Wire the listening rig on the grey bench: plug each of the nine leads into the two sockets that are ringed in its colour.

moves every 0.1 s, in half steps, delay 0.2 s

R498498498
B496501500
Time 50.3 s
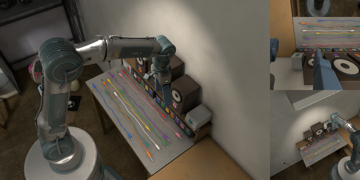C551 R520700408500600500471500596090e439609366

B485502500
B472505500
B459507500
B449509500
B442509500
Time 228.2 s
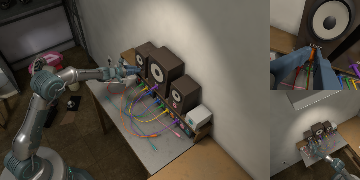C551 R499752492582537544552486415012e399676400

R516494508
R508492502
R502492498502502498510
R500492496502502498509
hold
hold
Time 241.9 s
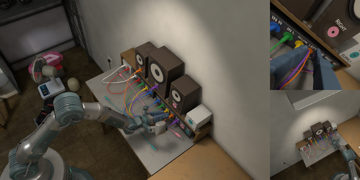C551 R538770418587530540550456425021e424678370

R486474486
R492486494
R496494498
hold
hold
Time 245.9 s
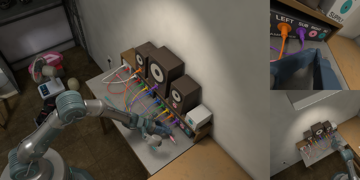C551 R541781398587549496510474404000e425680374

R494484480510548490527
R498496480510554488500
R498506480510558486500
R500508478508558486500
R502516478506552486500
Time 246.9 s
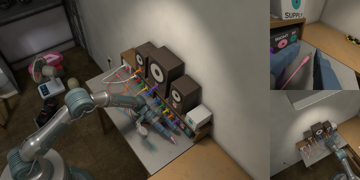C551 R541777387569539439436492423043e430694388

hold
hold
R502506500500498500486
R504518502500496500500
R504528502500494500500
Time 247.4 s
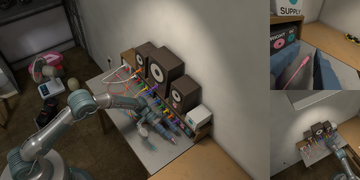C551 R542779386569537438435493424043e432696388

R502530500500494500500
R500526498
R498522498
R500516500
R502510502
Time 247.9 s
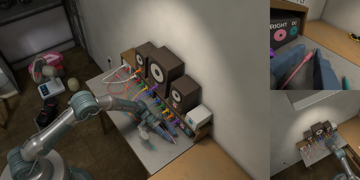C551 R543787387571537440438493422029e434700389

R502506500
R502506500
R502506500500500502473
hold
hold
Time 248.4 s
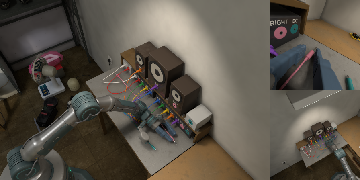C551 R543788387571537440438494422027e435702390

hold
hold
hold
hold
hold
hold
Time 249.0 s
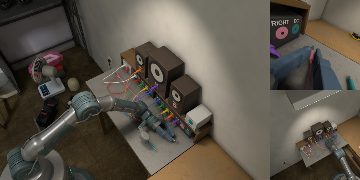C551 R544789388571537440438494422012e435702390

hold
R494490492
R494470490502500498500
R496430486504502492500
R496400482506502490500
R498380476508502488500
R502372472508504488500
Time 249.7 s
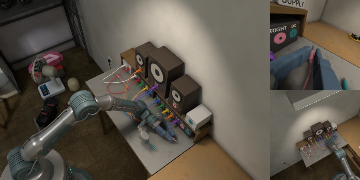C551 R543782386572536440437496422012e433697388

R507370470510504488500
R511372468510502488500
R517372466512500490500
R521374466512498492500
R523374466512494494500
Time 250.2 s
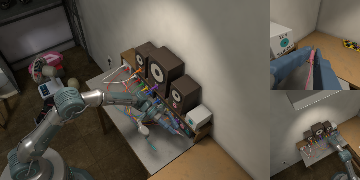C551 R544749379574534442436509424012e422679378

R527374466512490494500
R531374469512488494500
R533376469510486492500
R535376469508484490500
R537374469506482488500
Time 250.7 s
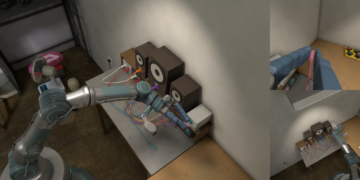C551 R552715370579536451442521422012e414668367

R541376469504480488500
R541376469500480484500
R543376467496480480500
R545376467494480478500
R547382465492482478500
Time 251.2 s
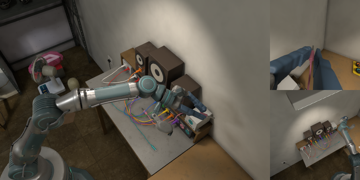C551 R562681362590529467458530414012e412665359

R545388463492486476500
R545402463490488474500
R543414463490490474500
R533436459490494478500
R517456458490496484500
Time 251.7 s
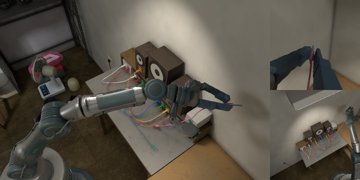C551 R575651352598508480478530407012e420670353

R481476468490496496500
R444492483488494506500
R418498513488490510500
R413504541488486510500
R423504563490482508500
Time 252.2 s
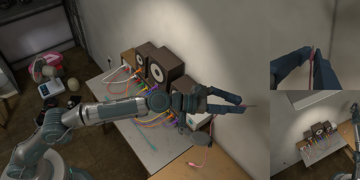C551 R575641342599497485486523404012e419669347

R435504575492482504500
R443502583492482502500
R447502587494482502500
R448500589496482502500
R450500589498484502500
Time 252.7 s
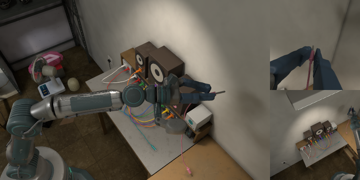C551 R556641358600501500500513401012e398656348

R454502591498484502500
R462502593500484500500
R478502596500484500500
R494498598500486498500
R510498596502486498500
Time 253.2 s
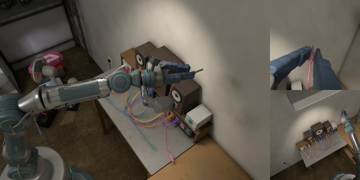C551 R544641383599502515515511402012e389653351

R516498594502486496500
R506496592500486496500
R486494590500486498500
R467494587500486498500
R455498585500486500500
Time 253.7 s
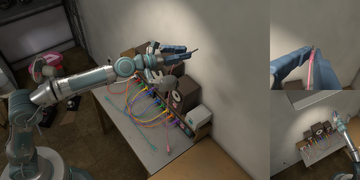C551 R547641409596501527527511404012e396657358

R449500585500486500500
R449500585500484500500
R447500583500484500500
R447500583500484500500
R447500583500484500500
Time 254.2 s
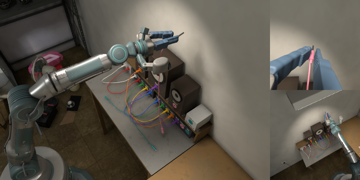C551 R536641433592500540539511409012e393656363

R447500583500486500500
R447500583502486500500
R445500581502484498500
R445498581500484498500
R445498579500482498500
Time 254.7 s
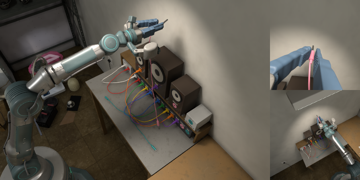C551 R522641456586500552551511415012e390656368

R439498573498482496500
R435498555498484496500
R432498515498488498500
R434500473496492498500
R445500435494496496500
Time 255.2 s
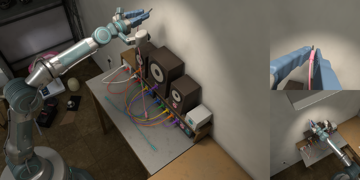C551 R507640477577499564564508423012e388656372

R457502417494500496500
R474504410494502496500
R488502406496506494500
R500500404496506492500
R508496404496508492500
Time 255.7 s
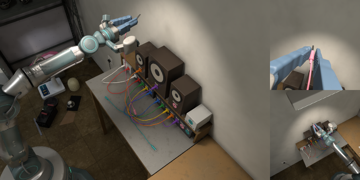C551 R495640463575499566566503425012e373650357

R520494404496510490500
R530494406496512490500
R540498411496512490500
R543504417496510490500
R533526429494508494500
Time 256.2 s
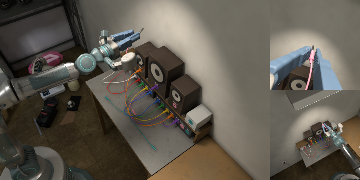C551 R498640438579495561561495421012e365648348

R519546442492508498500
R505532466
R498510488
hold
hold
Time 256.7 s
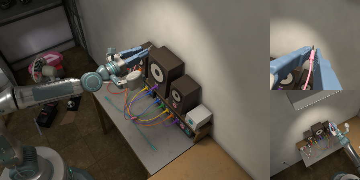C551 R506647419583493556554487417012e364648347

R498496500
hold
R498502498
R496544486496500504500
R494592474492500506500
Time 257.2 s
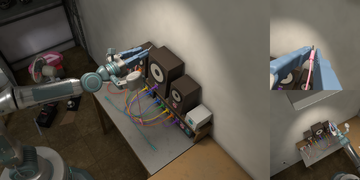C551 R506648418583493555554487417012e364648347

R495620468490500508500
R499628468488502510500
R501628468488502512500
R505628466490504512500
R509628466490504512500
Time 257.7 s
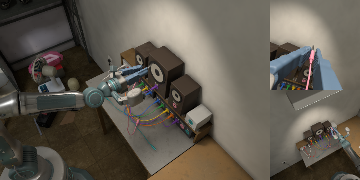C551 R506672412584502555555484418012e364648346

R513626464490504512500
R519624464492506514500
R521624464492506514500
R525624466492506514500
R531622467492506514500
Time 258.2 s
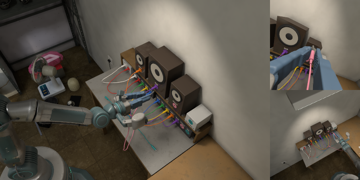C551 R509707403585516551553483417012e375649349

R537622467494506514500
R541620469494506514500
R546618473494506514500
R550614479496506512500
R560608487498506510500
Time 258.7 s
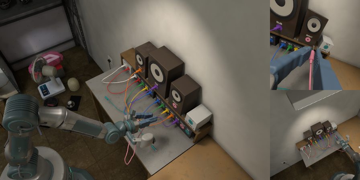C551 R518738395584529546551484416012e397656352

R570602495498504508500
R574588509
R572570521
R554544523500498500500
R534522517500498498500
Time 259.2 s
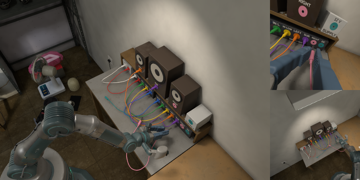C551 R537771392582538542550487414012e423673355

R514504508
hold
R498496502
hold
hold
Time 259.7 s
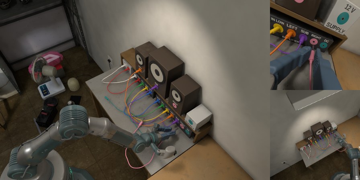C551 R546779395582538542550486415012e431681357

hold
hold
R498496502
hold
hold
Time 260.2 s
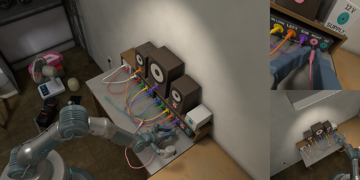C551 R546779395582538542550486415012e431681357

hold
R508494502
R516490506
R518494510
R516500510
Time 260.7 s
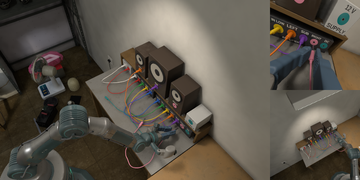C551 R547778396582538542550486415012e432681357

R514502510
R510502508
R508504508
R508504508
R508498508
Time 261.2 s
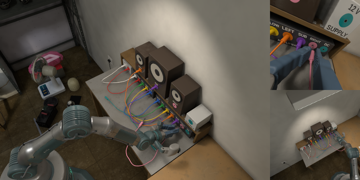C551 R551779398582538542550486415012e434684359

R508494506
hold
hold
R498496500
hold
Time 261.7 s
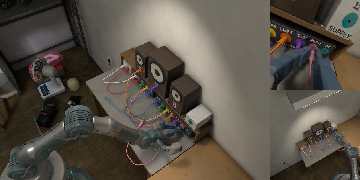C551 R554779400582538542550486415012e435686360

R500496500
R508496506
R516496510
R520496514
R520496514
R520494514
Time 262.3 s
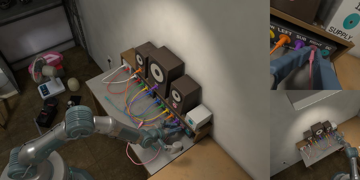C551 R555779401582538542551486415012e436687360

R524494514
R520494512
R516494510
hold
hold
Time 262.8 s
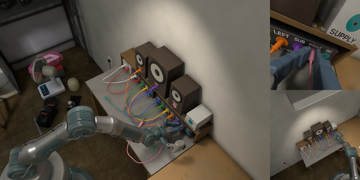C551 R558779403582539542551486415012e437689361

R514492510
R516492512
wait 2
R508490506
R500488500502500496510
R498488500502500496509
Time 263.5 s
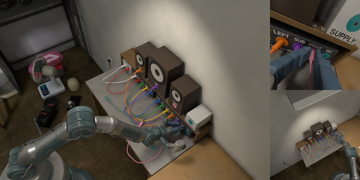C551 R558779403581540542551486415012e437689361

hold
hold
hold
hold
hold
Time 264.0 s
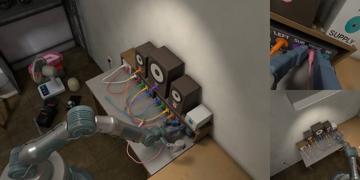C551 R558778403582538543551486415021e437688361

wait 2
R486492496
R470484489
R442474489500496500500
R414468493502492502526
R392466498504488502500
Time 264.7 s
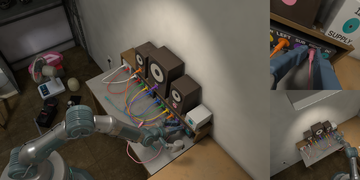C551 R555777402582538543551486415021e435686360

R380468506504486502500
R376472512504482502500
R374478516504480502500
R376496520504480504500
R384514524504482504500
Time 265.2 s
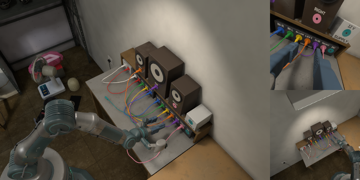C551 R527769402577537552560489421047e419670357

R412534523504484502500
R442546521502488502500
R470546517502492502500
R490532514
R498518506
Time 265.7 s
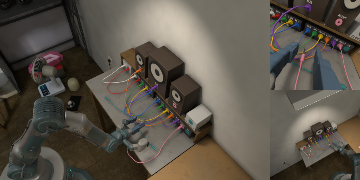C551 R501774408568537563570492429047e414666357

hold
hold
hold
R502502510498498498474
R506508520496494496500
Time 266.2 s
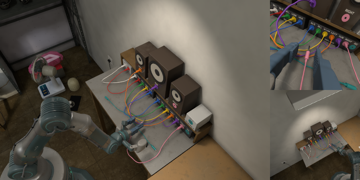C551 R500779409567537565572493430047e418669358

R508518522494492494500
R506528518492490492500
R502530510
R500526504
R496518502
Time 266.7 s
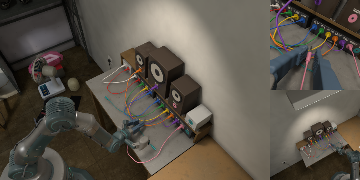C551 R502784414564537567575487435021e422673361

R494512504
R494508502
hold
R496506502498500500481
hold
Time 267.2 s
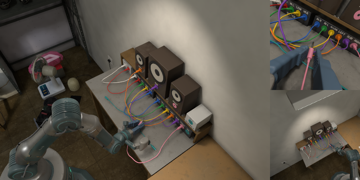C551 R502788415564536567575486436019e425676362

hold
hold
R500502498
hold
hold
